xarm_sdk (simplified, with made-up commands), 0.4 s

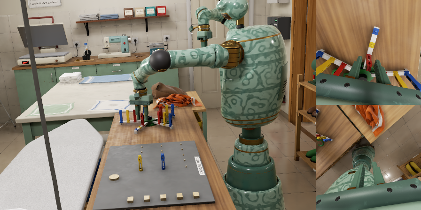R 299 -159 328, 0 0 -100, 0 -100 0, 21. L 486 290 58, 0 1 -100, 100 6 0, 33. Base. Camera -371 1798 598, 44 -86 -27, -90 -44 -7
right.set_servo_cartesian([298.8, -159.0, 328.4, 179.9, 0.0, -0.1])
right.set_gripper_position(164)
left.set_servo_cartesian([486.5, 290.1, 58.5, 179.9, -0.5, 93.5])
left.set_gripper_position(257)
base.move(0.0, 0.0, 0.0)

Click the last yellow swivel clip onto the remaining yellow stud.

right.set_servo_cartesian([298.8, -158.9, 328.4, 179.9, 0.0, -0.1])
left.set_servo_cartesian([485.9, 292.9, 98.1, 179.9, -0.6, 93.6])
base.move(0.0, -0.1, 0.0)
